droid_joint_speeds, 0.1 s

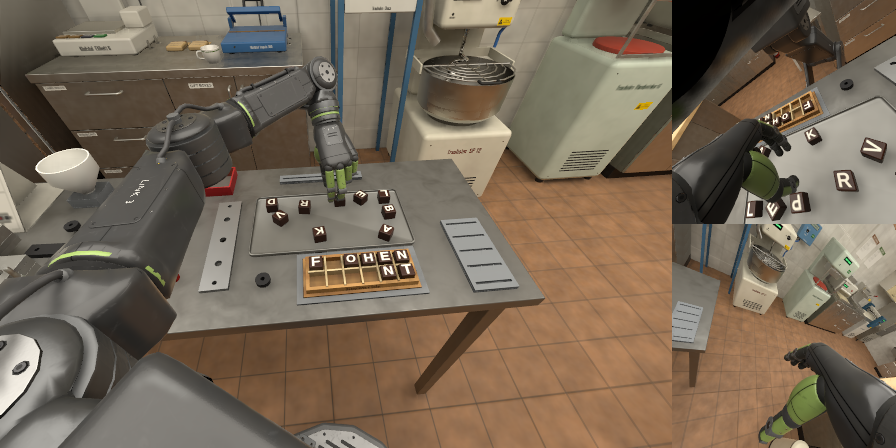R joints 143 78 -97 102 95 -98 24, 391 -413 348, 0 0 -100, 100 0 0, 96, tips 15 -12 123, 21 106 124, 4 106 125, -13 107 122, -28 104 102. L joints 87 34 -82 47 119 -111 -114, 522 262 91, -1 -3 -100, 69 72 -3, 37, tips 15 -21 124, 24 -72 126, 6 -73 125, -10 -40 66, -21 -39 59. Torso joints 401. Base. Head 27 47. Camera 95 34 490, 61 31 -73, 45 -89 0

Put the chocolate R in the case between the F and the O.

[0.00, -0.01, 0.02, -0.01, 0.00, -0.01, 0.00, 0.00, 0.000, 0.000, 0.000, 0.000, 0.000, 0.000, 0.000, 0.000, 0.000, 0.000, 0.000, 0.000, 0.000, 0.000, 0.000, 0.44, -0.07, -1.53, -0.32, 0.53, -0.06, -1.48, 0.62, 0.000, 0.000, 0.000, 0.000, 0.000, 0.000, 0.000, 0.000, 0.000, 0.000, 0.000, 0.000, 0.000, 0.000, 0.000, -0.005, 0.000, 0.000, 0.00, 0.00, 0.00]
